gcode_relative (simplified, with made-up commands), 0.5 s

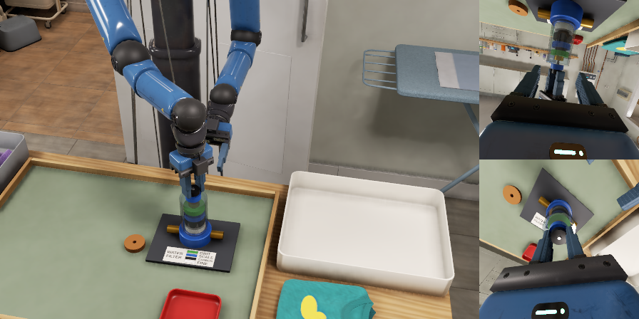R 589 105 197, 0 0 -100, -62 79 0, 29. L 478 130 186, 92 -20 -34, 21 98 -1, 70. Base. Camera 1611 207 1134, -77 1 -64, 0 100 1

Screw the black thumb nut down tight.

T1 G91 G1 X0.0 Y0.0 Z0.0 A0.0 B0.0 C-59.9 S0.7
